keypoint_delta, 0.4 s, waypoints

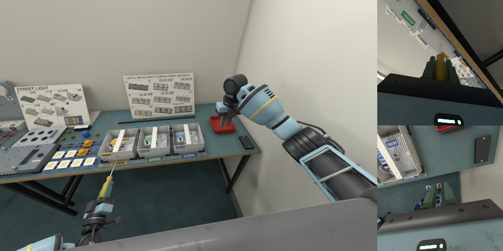R 182 419 475, -1 100 0, 99 1 14, 20. L -374 593 248, -13 0 99, -83 55 -11, 25. Base. Head -8 42. Camera 637, 0 67 74, 100 0 0

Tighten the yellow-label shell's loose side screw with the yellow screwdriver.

R500500500 L498499507521486504480513498 B500500500 E499499
